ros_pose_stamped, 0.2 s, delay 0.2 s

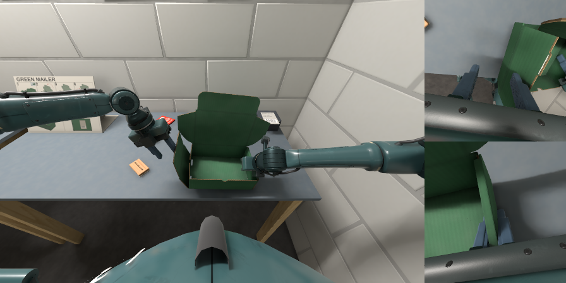R 487 -152 26, 53 12 -84, 5 -99 -11, 9. L 454 158 147, 2 -32 -95, 6 -95 32, 53. Base. Head 0 42. Camera 113 0 510, 74 0 -67, 0 -100 0
right_pose: {position: {x: 0.4866, y: -0.1517, z: 0.0264}, orientation: {x: -0.959, y: -0.009, z: -0.276, w: 0.061}}
right_gripper: {position: 0.0091}
left_pose: {position: {x: 0.4544, y: 0.1579, z: 0.1474}, orientation: {x: 0.987, y: 0.029, z: 0.005, w: 0.161}}
left_gripper: {position: 0.0532}
base: {forward: 0.0000, left: 0.0000, turn_left: 0.000}
head: {pan: -0.001, tilt: 0.735}

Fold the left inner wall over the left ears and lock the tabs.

right_pose: {position: {x: 0.4865, y: -0.1497, z: 0.0254}, orientation: {x: -0.959, y: -0.023, z: -0.281, w: 0.011}}
right_gripper: {position: 0.0002}
left_pose: {position: {x: 0.4590, y: 0.1021, z: 0.1197}, orientation: {x: 0.977, y: 0.028, z: 0.011, w: 0.211}}
left_gripper: {position: 0.0534}
